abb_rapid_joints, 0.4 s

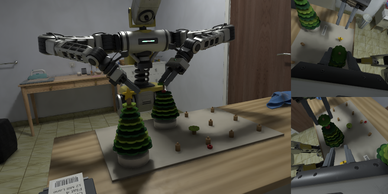R joints 101 75 -113 118 -59 42 -51, 403 -187 197, 19 68 -71, 97 -26 0, 29. L joints 93 31 -101 107 -72 38 -25, 400 -57 213, -1 -70 -71, -100 2 0, 45. Torso joints 424. Base. Camera 1219 -460 377, -91 35 -24, 37 93 -6
T_ROB_R: MoveAbsJ [100.9,75.1,-113.1,117.7,-59.3,42.5,-50.8], vmax, fine, tool0;
T_ROB_R: g_MoveTo 29.4;
T_ROB_L: MoveAbsJ [93.1,31.2,-100.6,107.2,-72.5,38.3,-25.1], vmax, fine, tool0;
T_ROB_L: g_MoveTo 45.1;
Set_torso [423.9];
Set_base [0.0,0.0,0.0];

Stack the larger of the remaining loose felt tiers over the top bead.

T_ROB_R: MoveAbsJ [100.7,75.1,-113.1,117.7,-59.2,42.5,-50.8], vmax, fine, tool0;
T_ROB_L: MoveAbsJ [90.3,30.8,-102.1,106.4,-74.7,36.1,-26.1], vmax, fine, tool0;
T_ROB_L: g_MoveTo 61.4;
